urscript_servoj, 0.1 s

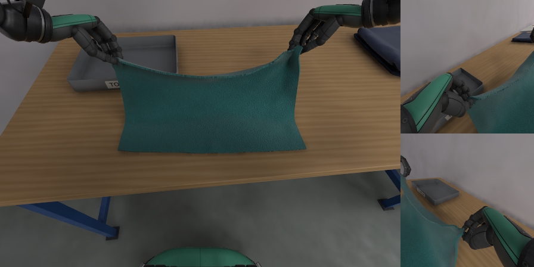R joints 66 56 -41 84 99 -64 -6, 605 -246 178, -5 43 -90, 88 44 16, 0, tips 15 42 123, 21 58 126, 4 51 124, -13 49 122, -28 51 109. L joints 44 51 -17 105 73 -68 19, 570 209 177, 4 -44 -90, -95 25 -17, 1, tips 15 -40 122, 21 -57 125, 4 -56 124, -12 -52 121, -27 -54 109. Torso joints 210. Base. Head 0 45. Camera 151 0 448, 58 0 -81, 0 -100 0
servoj([1.1461, 0.9819, -0.7138, 1.4673, 1.7249, -1.1190, -0.1039]) # right
rq_move(255) # right
set_thumb([0.015, 0.042, 0.123]) # right
set_index([0.021, 0.058, 0.126]) # right
set_middle([0.004, 0.051, 0.124]) # right
set_ring([-0.013, 0.049, 0.122]) # right
set_little([-0.028, 0.051, 0.109]) # right
servoj([0.7729, 0.8821, -0.3048, 1.8399, 1.2794, -1.1833, 0.3306]) # left
rq_move(252) # left
set_thumb([0.015, -0.040, 0.122]) # left
set_index([0.021, -0.057, 0.125]) # left
set_middle([0.004, -0.056, 0.124]) # left
set_ring([-0.012, -0.052, 0.121]) # left
set_little([-0.027, -0.054, 0.109]) # left
set_torso([0.210])
set_base([0.000, 0.000, 0.0000])
set_head([0.0003, 0.7851])

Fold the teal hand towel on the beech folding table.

servoj([1.0879, 1.0335, -0.6940, 1.5387, 1.7395, -1.0763, -0.1178]) # right
set_thumb([0.016, 0.051, 0.120]) # right
set_index([0.020, 0.046, 0.122]) # right
servoj([0.7210, 0.9067, -0.2858, 1.8817, 1.2816, -1.1586, 0.3124]) # left
rq_move(255) # left
set_thumb([0.017, -0.049, 0.119]) # left
set_index([0.020, -0.051, 0.123]) # left
set_middle([0.004, -0.054, 0.123]) # left
set_base([0.000, 0.000, 0.0001])
